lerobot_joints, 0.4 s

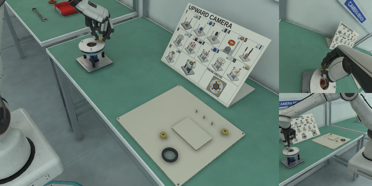R joints -42 35 81 -62 74 79, 644 352 124, 0 0 -100, 79 -62 0, 16, tips 22 49 177, 34 85 179, 9 86 179, -15 61 79, -31 60 72. Torso joints 503. Camera 101 -565 720, 48 56 -68, 76 -65 0
{"j1.pos": -41.8, "j2.pos": 35.3, "j3.pos": 81.0, "j4.pos": -62.3, "j5.pos": 74.3, "j6.pos": 78.5, "grip.pos": 11, "thumb_x.pos": 22.3, "thumb_y.pos": 48.6, "thumb_z.pos": 176.6, "index_x.pos": 34.5, "index_y.pos": 84.9, "index_z.pos": 178.6, "middle_x.pos": 9.3, "middle_y.pos": 86.2, "middle_z.pos": 179.0, "ring_x.pos": -14.6, "ring_y.pos": 61.2, "ring_z.pos": 79.4, "little_x.pos": -31.4, "little_y.pos": 59.8, "little_z.pos": 72.5, "t1.pos": 502.8}

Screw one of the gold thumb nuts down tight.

{"j1.pos": -42.1, "j2.pos": 52.2, "j3.pos": 52.7, "j4.pos": -70.8, "j5.pos": 114.5, "j6.pos": 81.6, "grip.pos": 0, "thumb_x.pos": 23.2, "thumb_y.pos": 60.4, "thumb_z.pos": 173.4, "index_x.pos": 32.5, "index_y.pos": 76.4, "index_z.pos": 176.1, "middle_x.pos": 8.8, "middle_y.pos": 78.5, "middle_z.pos": 175.4, "ring_x.pos": -15.0, "ring_y.pos": 61.7, "ring_z.pos": 79.0, "little_x.pos": -30.7, "little_y.pos": 59.7, "little_z.pos": 72.5, "t1.pos": 503.0}
